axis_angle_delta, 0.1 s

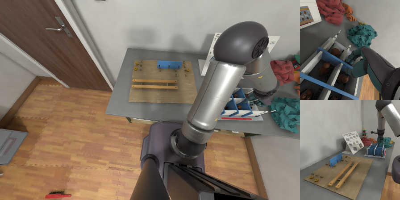R 361 -414 105, 5 -1 -100, 13 -99 1, 18, tips 15 30 124, 24 63 125, 6 64 125, -10 40 66, -22 39 59. Base. Camera 4 161 671, 44 6 -90, 14 -99 0

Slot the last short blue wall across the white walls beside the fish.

position: 1.5 2.5 1.9; rotation: -0.01 0.12 0.99 4.5; gripper: 1.8; thumb: 0.0 0.1 0.0; index: 0.0 0.0 0.0; middle: 0.0 0.0 0.0; ring: 0.0 0.0 -0.1; little: 0.0 0.0 0.0
base: 0.0 0.0 0.0
